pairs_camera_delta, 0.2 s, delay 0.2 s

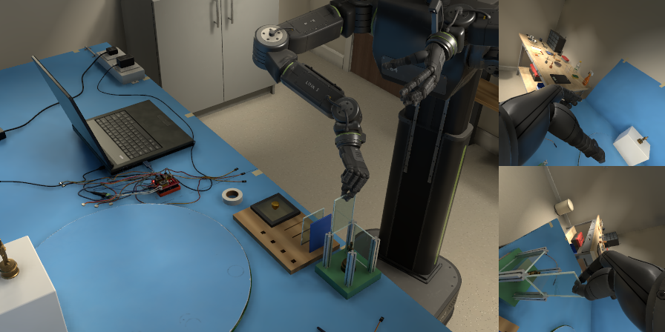R 233 71 1424, -38 90 22, 52 41 -75, 0, tips 14 34 105, 15 44 106, 5 38 53, -8 36 47, -18 35 43. L 296 -176 1198, -92 37 10, -19 -67 71, 81, tips 13 10 103, 18 -89 104, 3 -89 105, -11 -90 102, -24 -88 86. Base. Camera 1142, 0 -80 -59

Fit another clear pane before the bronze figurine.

R: position x=-1 y=+11 z=+8 rotation rx=+0.1 ry=-0.3 rz=-0.4 thumb thumb_x=+2 thumb_y=+10 thumb_z=-3 index index_x=+0 index_y=-9 index_z=-4 middle middle_x=+0 middle_y=+0 middle_z=+0 ring ring_x=+0 ring_y=+0 ring_z=+0 little little_x=+1 little_y=-1 little_z=+1 | L: position x=+0 y=+0 z=+0 rotation rx=+0.0 ry=+0.0 rz=+0.0 | base forward=+0 left=+0 turn_left=+0.0
